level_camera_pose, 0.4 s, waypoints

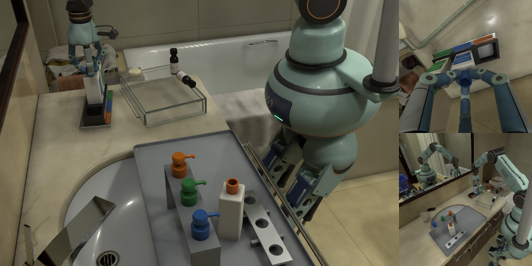R -331 493 1054, -1 100 1, -64 0 -77, 17, tips 0 -17 145, 14 8 144, -14 8 144. Base. Camera 1413, -1 57 82, 100 1 0
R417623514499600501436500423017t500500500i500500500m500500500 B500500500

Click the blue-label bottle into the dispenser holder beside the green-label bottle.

R417628514500600500436500423003t500510496i486492493m513493494
